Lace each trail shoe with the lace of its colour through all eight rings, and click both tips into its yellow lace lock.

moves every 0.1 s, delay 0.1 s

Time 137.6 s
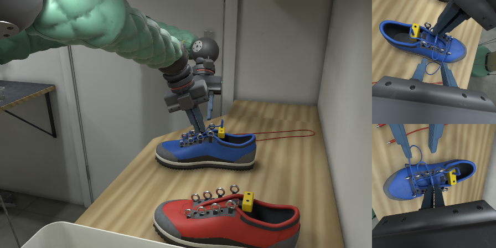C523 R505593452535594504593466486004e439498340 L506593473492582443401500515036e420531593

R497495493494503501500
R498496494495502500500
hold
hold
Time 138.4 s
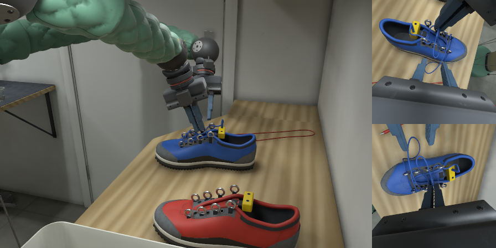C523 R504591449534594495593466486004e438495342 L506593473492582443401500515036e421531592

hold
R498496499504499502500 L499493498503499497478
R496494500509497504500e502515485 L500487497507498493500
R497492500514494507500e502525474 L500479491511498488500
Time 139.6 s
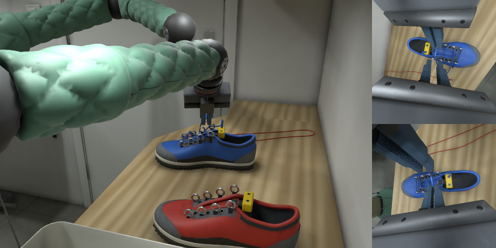C523 R508586450502586550600499497004e438525317 L508579461530592475407534514014e427513583

hold
hold
hold
L499496508498500503500
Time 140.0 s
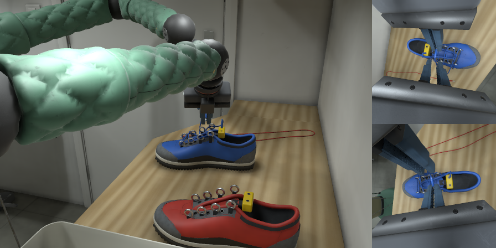C523 R508586451501586551600500497004e437527317 L508579460530592475407534514014e428513583

L500494520496500506500
R499498500 L500494535494501510500
R499498501 L499496546492501513500e481515520
R498497506499501498500 L499499553491501515500e479517521
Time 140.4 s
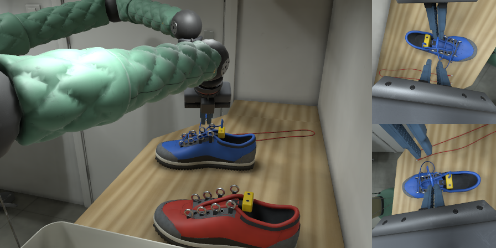C523 R508586451501586551600500497004e438527317 L508578471520593468404524512014e423516588

R496495514497502495500 L499501552491501515500e482519518
R494493526494503492500 L499503548491501514500e487518513
R493492534492504490500 L499502540492501511500e491511508
R492493537492504488500 L499501526495500507500e497507503
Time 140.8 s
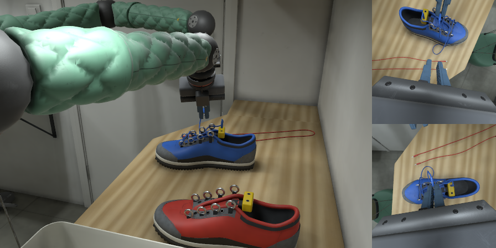C523 R507584460511589545599491494004e439521323 L509579493499590456401505512014e412523598

R493498534492505488500 L499498511499500504500e504505498
R496509527492505488500 L499498501
R499521520492504489500 L498502497
R501521513493503492500 L498507490500500500500
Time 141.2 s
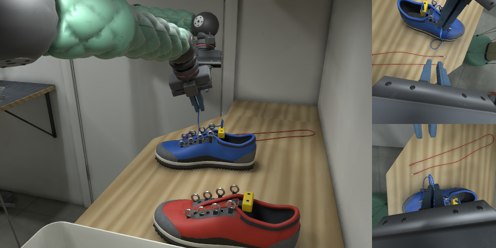C523 R505587473529590532596473490004e441507340 L509579499494588453401500512014e410525600

R502514507496503494500e504500525 L497513484
R501506502498502497500 L496516478
L496514477
R499498499 L496509483
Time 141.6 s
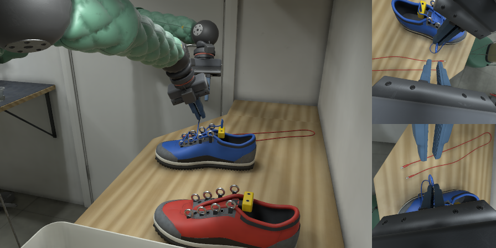C523 R507593477536590526593466488004e443504349 L508586491494588453401499512014e413526598

L497504489
L498500495
hold
L499498499
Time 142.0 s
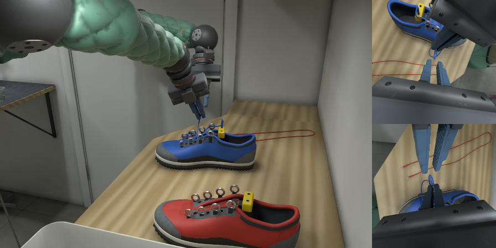C523 R507593477536590526593466489004e443504349 L507588488494588453401500512014e415527597

hold
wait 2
L498501496
L498504493500499500500
L498508490500498500500e509499493
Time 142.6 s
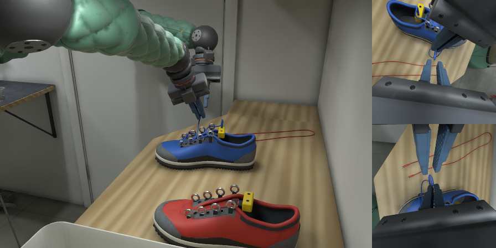C523 R507592477536590526593466489004e443504349 L507589487494588453401499512014e415527596

L498509490500498500500e509500493
L498505492
hold
L499498499
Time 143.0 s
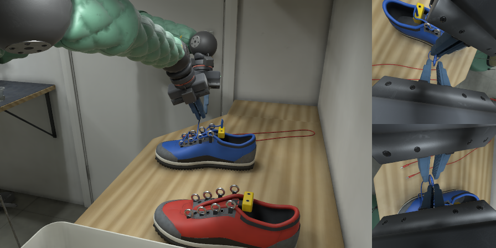C523 R507593477536590526593466489004e443505349 L506593483495588453400499509014e417527595

L499498499500499499486
hold
L499498499500500500500
hold
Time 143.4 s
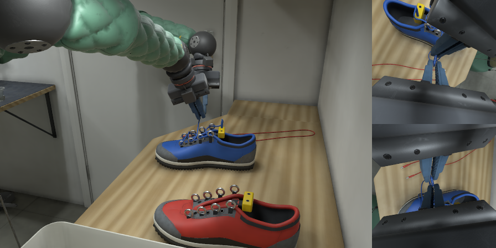C523 R506592477536590526593466489004e443504349 L507593483496588453400500509005e417527595

R499498499500500500510
hold
hold
hold
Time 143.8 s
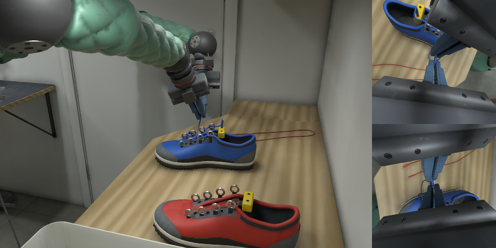C523 R507592477536590526593466489014e443505349 L507593483495588453400500509004e417527595

R498498499500500499522
R498498494
R497496488499501500500 L499499499
R496495479497502501500 L500501495499501500500
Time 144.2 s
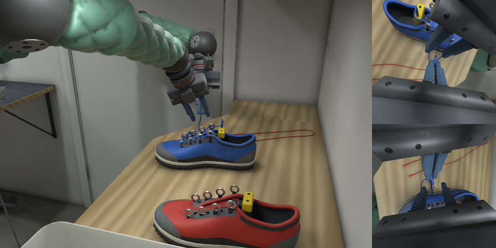C523 R506592475536590525593465489036e442504349 L507593483495588453400500509004e417527595

R495494472496502501500e497495490 L500503490497502500500
R495494467495502500500 L500506483496503500500
R494494466495503500500 L500508479495504500500
R494495470496503501500 L501507480495503500500
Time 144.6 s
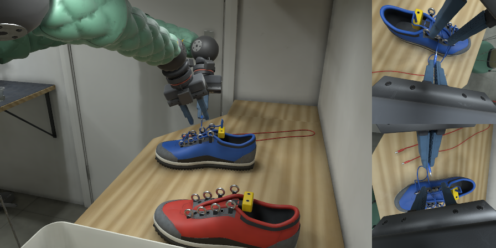C523 R504590463536591518593465488036e440500342 L507595478493586449401500513004e419528593

R495494474496502501500e497496491 L501505483496502500500
R496496483497501500500 L499502488
R497497491498501500500 L498500493
hold
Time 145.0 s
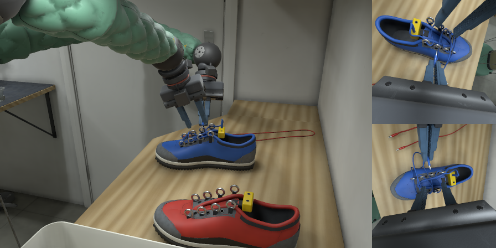C523 R503589454536592513593465487036e437496336 L507598472492583445401500515004e423530590

hold
hold
R500500501500500500474
R501502503
R503505505
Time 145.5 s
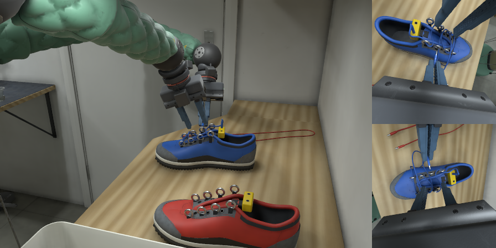C523 R503589454536593512593466487036e437496336 L507598471492583445401500515004e423531590

R505508507
R506509507 L499499498499500500500
R505509505 L499500497
R504508502 L499499495
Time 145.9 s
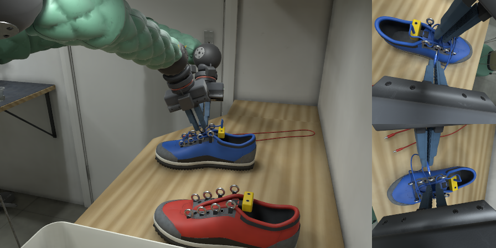C523 R506594457536593512593466487010e439499339 L507598471492583444401500515004e423531590

R501507501 L499498493500499501500
R499505500 L498498492
R497503500 L498499492499500500500
L498498491
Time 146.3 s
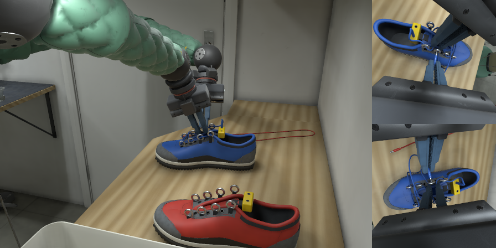C523 R507597457536593512593466487010e440501341 L507598469491583444401499514004e425531589

L497498491
R499498500 L497498491
L498498492
L499497495
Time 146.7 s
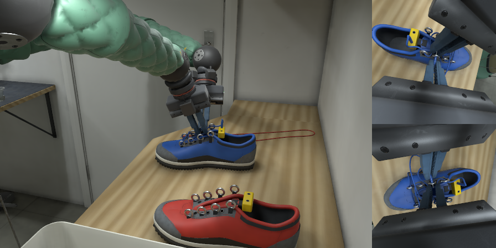C523 R506597458536593512593466487010e440502341 L507598465491582444401500515004e426531588

L499498497
hold
R498498499500500500495
R498498499500500500495e502504505
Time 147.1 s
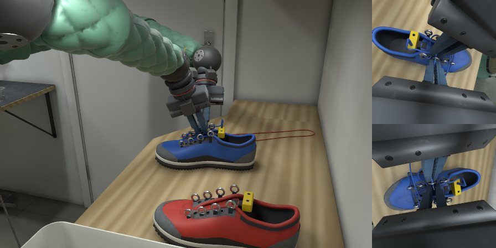C523 R506597458536593512593466487010e440502341 L507598464491582444401500515004e427531587

R499498499501500500495
hold
R499499499500500500500
hold
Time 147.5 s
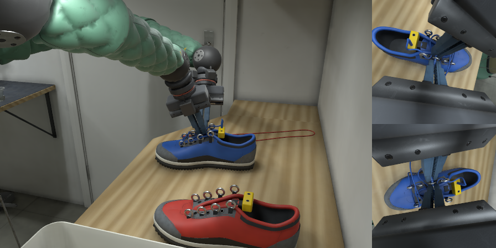C523 R506597458536593513593466486005e440501341 L507598464491582444401500515004e427531587

R499499500500500500490
hold
hold
hold
L498497499500500500510
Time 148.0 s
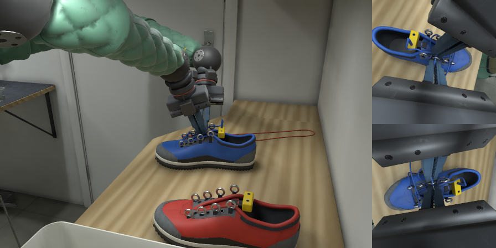C523 R506597458535593513593466486004e440501341 L507598464491582444401500515004e427531587

hold
hold
hold
R499498498 L499498501
R498498497499500500500 L499497503
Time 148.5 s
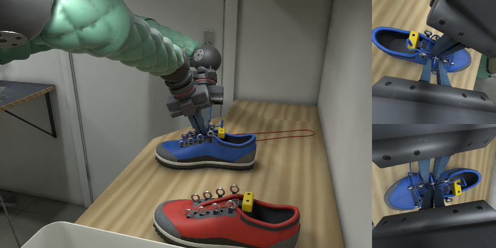C523 R506597458535593513593466487004e440501341 L507598464491582444401500515014e426531587

R498497495496501500500 L498494506500500500522
R497496493493503500500 L498491510e498499502
R497495492492503501500 L498490514e496496503
R497495492492503501500 L498490514e496498503
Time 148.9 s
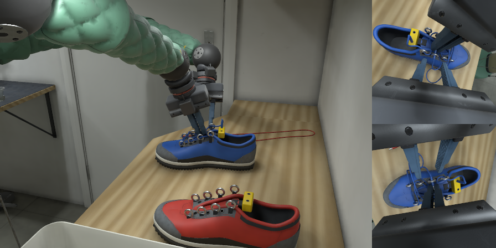C523 R506597456535593507593466487004e440499343 L506596467491582443401500515036e424531589

R497497494494503501500 L498492512501500500500e497503503
R499497497 L498492508
R499499498499500500500 L498496504
R499499498499500500500
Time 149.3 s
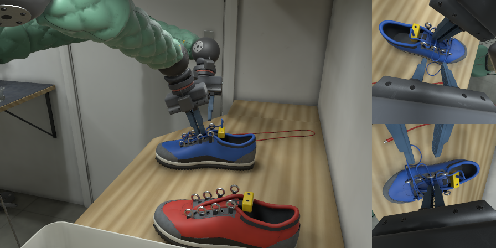C523 R505596454534594498593466486004e440496347 L506593473491582444401500515036e421529592

hold
hold
hold
R499497498502499499500
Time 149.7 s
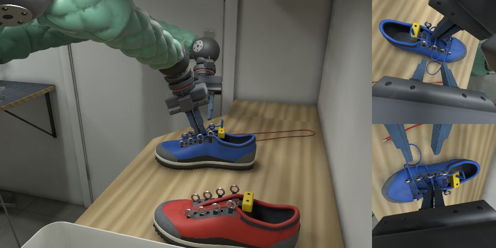C523 R505596454534594497593466487004e440496347 L506593473491582444401500515036e421529592

R499496497504499499500
R499495495505498500500
R498494494505498500500
R497494492501500500500
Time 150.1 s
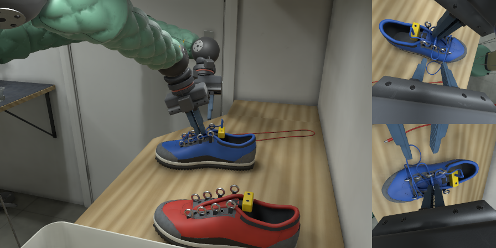C523 R505595453535594502593466487004e439497343 L506593473491582444401500515036e421529592

R497494491495502500500
R497494493493502500500
R498495495495502501500e502498513
R499497496
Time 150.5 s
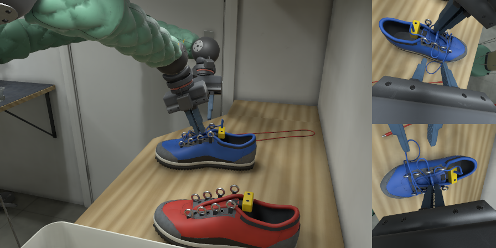C523 R504593450534594498593466487004e438495342 L506593473491582444401500515036e421529592

R499498497499501500500
hold
hold
hold
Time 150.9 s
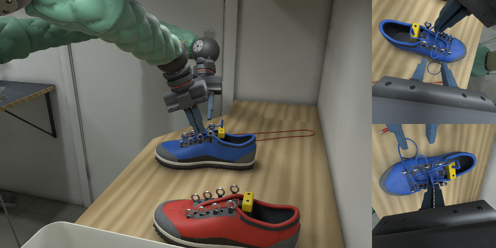C523 R504593449534594495593466486004e438493344 L506593473491582444401500515036e421529592

hold
hold
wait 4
R497496500504498502500 L499493499503499496478
R496494500508496504500 L500487497506499492500
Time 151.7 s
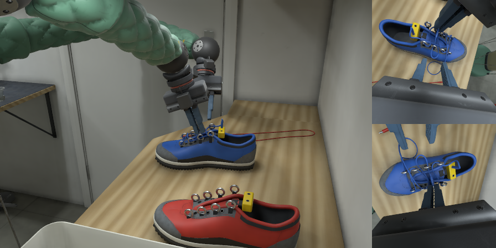C523 R504593449534594495593466486004e438493344 L506593473491582444401500515036e421529592

R497491499514495507500 L500479491510498488500
R500489501519493510500 L500474485514497484500
R505489501522491511500 L501472481516497482500
R508490501523491511500e503553470 L501474479516497482500e516471480
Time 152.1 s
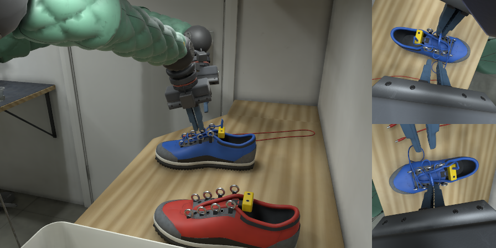C523 R504590450524596516597478488004e437502331 L507586470508589456402515512014e421522591

R509491502521492511500e503554477 L501482481513497486500
R507492502518493510500e504549487 L500490484508498491500
R505494502512495507500 L500498489504499495500
R502495501506498504500 L500502493
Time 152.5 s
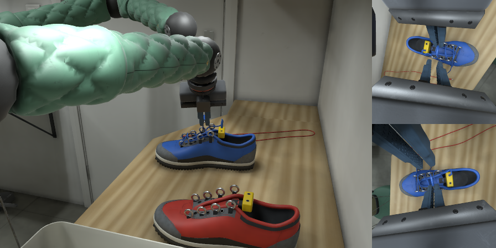C523 R507587450505589546600496496004e438521319 L507578462529592474407533513014e426512584

hold
R498498499501500500500
hold
hold
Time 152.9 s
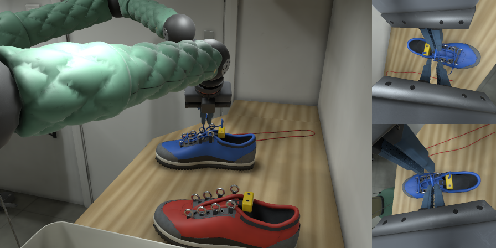C523 R508586451501586551600500498004e437525317 L508579460531592475407535513014e427511583

L500502496
L501506495
L502509493
L502510492500499500500
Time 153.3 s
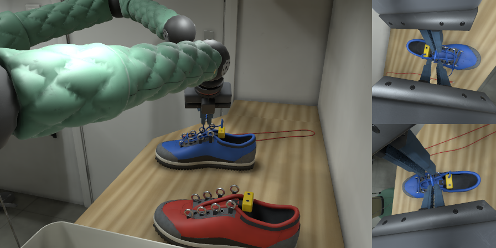C523 R508586450501586551600500498004e437525317 L508581459530592475407534513014e428512581

L501507494
R499498499
hold
L498498499500500499486
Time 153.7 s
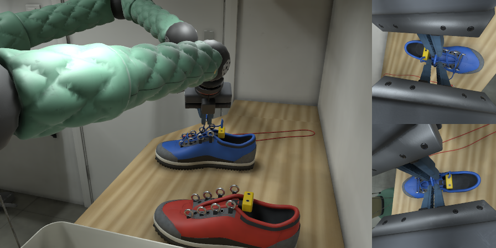C523 R508586450501586551600500498004e437525317 L509584457530592475407534512014e430513580

hold
L499499499
hold
R499498499500500500510
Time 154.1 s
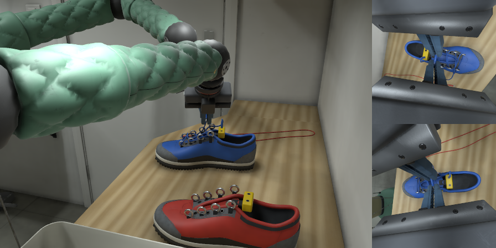C523 R508586450501586551600500498004e437525317 L509584457531592475407535512004e430513580

hold
hold
hold
R499499499500500499522
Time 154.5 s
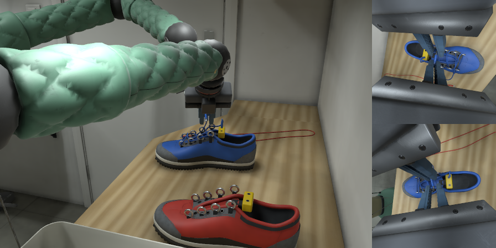C523 R508586450501586551600500498014e437525317 L509584457531592475407535512004e430513580

R498498494
R497498488499501500500 L499499499501500500500
R497500479497501500500 L500502500505499500500
R497502474497501500500e496502490 L502505500508498500500
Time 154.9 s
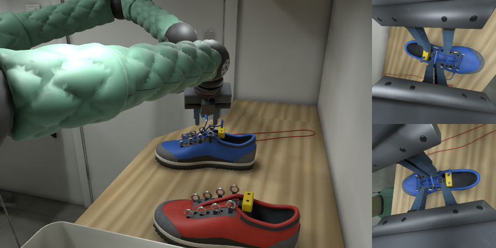C523 R508586448501586551600500498036e437525315 L509584457531592475407535513004e431513580

R498502478498501500500e496502491 L503508499507497499500
R498502485e499503497 L503509499506498499500
R498501493499500500500e501505501 L502507500
L501504499
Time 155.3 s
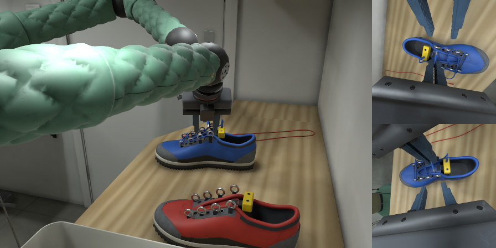C523 R507587439502588548600500497036e434523310 L510588457532594486407534513004e434511575

R499498500
L499499499
hold
hold
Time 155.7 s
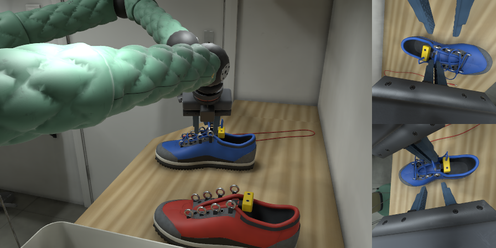C523 R507587439502588547600500497036e434523310 L511590457532594486407534513004e435511574

R499500500500500500478 L499499499499500500500
R500501502 L500500499497501500500
R501503504 L500502499495502501500
R502505505 L501504498494503501500
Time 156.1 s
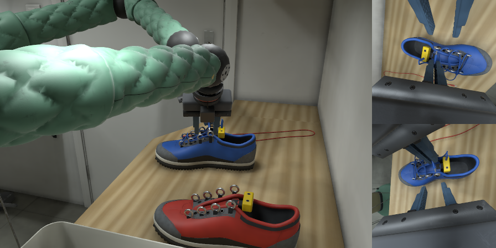C523 R508588439502588547600500497030e434524310 L511590457532593484407534513004e435512575

R502506505 L501504497493503501500e501510502
R502506505 L500503495492503501500
R502506505 L499502493494503501500
R502506505 L499502493496502500500
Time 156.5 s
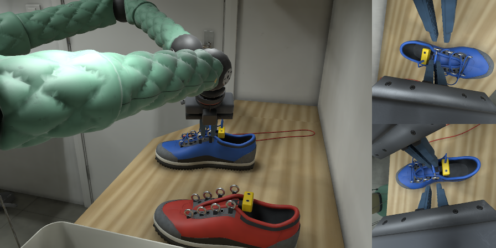C523 R509591442502588547600500497014e436525313 L512592456529592473407534514004e433516578

R502505504 L499500492
R502505503 L499500492
R502504502 L499500491
R501503501 L498500493
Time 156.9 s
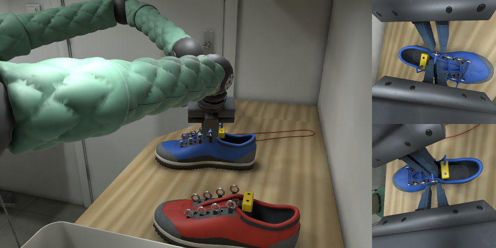C523 R510594444502588547600500497014e437528315 L512593453529591469407534514004e434517577

L498500496
R499499500500500500486 L499499498
hold
hold
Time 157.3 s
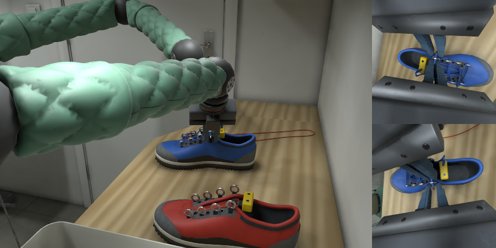C523 R511595444502588547600500497014e437528316 L512594451529591469407534514004e435518576

hold
L498499499500500500510
hold
hold
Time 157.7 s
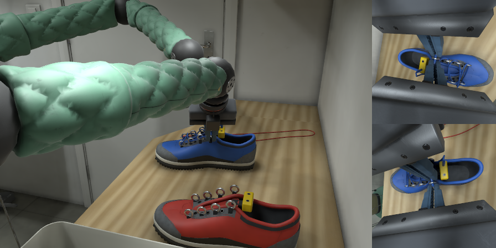C523 R511596444502588547600500497004e437529316 L512594451529591469407534514004e435518576

L499498499
hold
R498499498499501500500 L498495500
R498499496497502500500 L497492502500500501500
R498498493493502500500 L498488502500500503500
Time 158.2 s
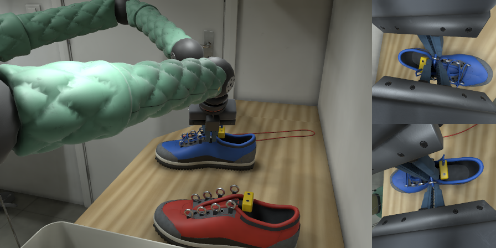C523 R511596444502589546600500495004e437528316 L512593451528591469407534514014e435517576

R498497491490503501500e504484515 L501486502499500507500
R498497492489504501500 L507488500499500513500
R498497493490504500500 L512492497498501518516
R498498495493503500500 L514498495498501518500e521505475
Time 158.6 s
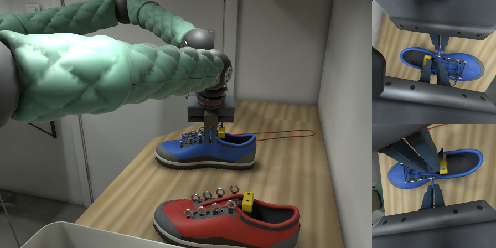C523 R510595441503594533600500491004e438520319 L514589452515594468403520514014e436517575

L512502496498500515500e520508476
L507504497499500510500
R498498499 L502507498500500505500
L499508500
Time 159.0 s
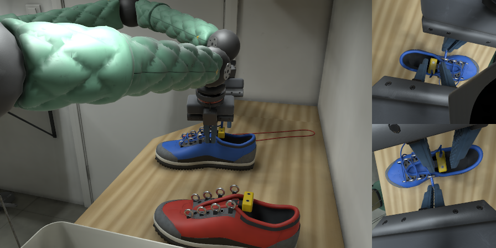C523 R510595440503596529599500489004e438517322 L519591450495594466401500514030e442519567

L499507500500500500500
L499504500
L499502499500500500470
hold
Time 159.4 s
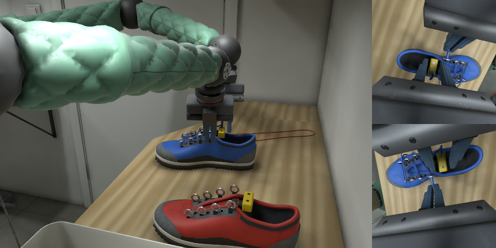C523 R510595440503596529599500489004e438517321 L519594451495594466401500514030e443520567

hold
hold
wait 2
R499497497497501500500 L499498499
R500496494494502501500
